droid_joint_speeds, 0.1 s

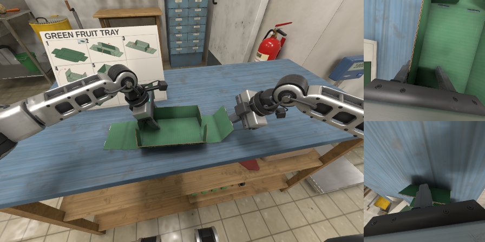R joints 43 66 -50 118 -107 62 -50, 445 -221 42, 37 38 -85, -92 1 -40, 0. L joints 71 26 -77 87 -105 73 -36, 506 36 21, 14 -32 -94, -99 5 -16, 60. Torso joints 359. Base. Head -7 47. Camera 118 -10 412, 68 -9 -73, -13 -99 0

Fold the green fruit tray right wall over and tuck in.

[0.09, -0.10, 0.01, 0.04, 0.05, 0.14, 0.17, 1.00, 0.00, 0.00, 0.00, 0.01, 0.00, 0.00, 0.01, 0.46, 0.000, 0.000, 0.000, 0.00, 0.00, 0.00]
